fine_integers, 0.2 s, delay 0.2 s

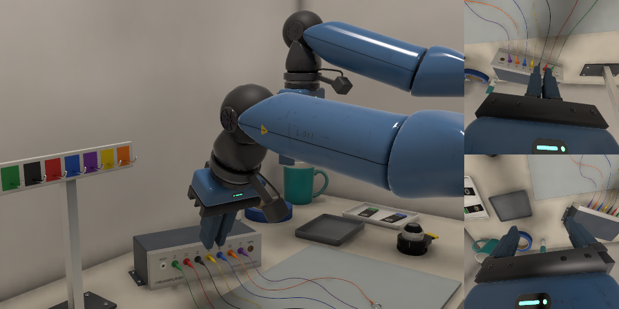R 600 -170 987, 0 0 -100, 0 100 0, 94. L 607 89 900, 44 -19 -88, 37 93 -2, 10. Camera 158 650 1168, 58 -79 -19, -81 -59 0
59985,-16965,98661,-3,-31410,6,9400,60711,8910,90011,4907,26071,-1555,959

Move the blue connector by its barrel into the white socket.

59999,-16941,98646,-2,-31412,1,9400,61234,4158,87586,5759,24765,-1826,979
